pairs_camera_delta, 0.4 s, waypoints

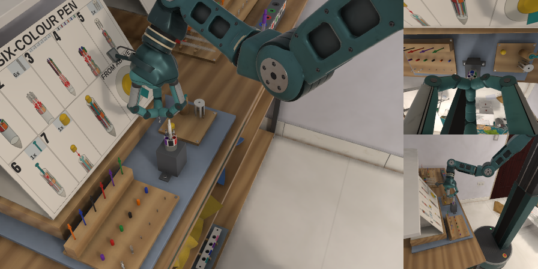R -89 -40 857, 1 77 64, 81 -38 44, 0, tips 0 -8 136, 8 4 136, -7 4 136. Base. Camera 760, 0 -69 -73

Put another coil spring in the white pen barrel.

position x=+19 y=+7 z=+23 rotation rx=-3.4 ry=+0.5 rz=-0.1 grip=+1 thumb thumb_x=+0 thumb_y=+4 thumb_z=-2 index index_x=-5 index_y=-3 index_z=-4 middle middle_x=+5 middle_y=-3 middle_z=-3 | base forward=+0 left=+0 turn_left=+0.0
